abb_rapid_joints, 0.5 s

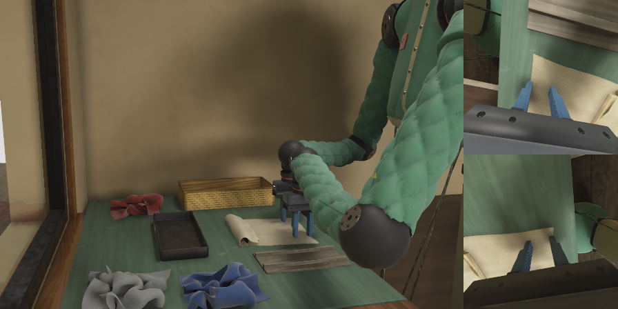R joints -1 40 -39 128 30 -98 -52, 421 -196 14, 0 0 -100, -97 -23 0, 34. L joints 34 25 -84 119 37 -96 11, 402 -62 14, 0 0 -100, 97 24 -1, 33. Torso joints 824. Base. Camera 600 1159 467, 1 -98 -18, -100 -1 1
T_ROB_R: MoveAbsJ [-0.8,40.4,-39.1,128.1,29.6,-97.9,-51.8], vmax, fine, tool0;
T_ROB_R: g_MoveTo 33.9;
T_ROB_L: MoveAbsJ [33.9,25.0,-83.6,119.0,36.7,-96.4,11.4], vmax, fine, tool0;
T_ROB_L: g_MoveTo 32.9;
Set_torso [824.4];
Set_base [0.0,0.0,0.0];

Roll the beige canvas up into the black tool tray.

T_ROB_R: MoveAbsJ [-0.8,40.4,-39.1,127.8,29.8,-97.7,-51.9], vmax, fine, tool0;
T_ROB_R: g_MoveTo 23.1;
T_ROB_L: MoveAbsJ [33.8,25.0,-83.8,118.9,36.3,-96.2,11.4], vmax, fine, tool0;
T_ROB_L: g_MoveTo 23.0;
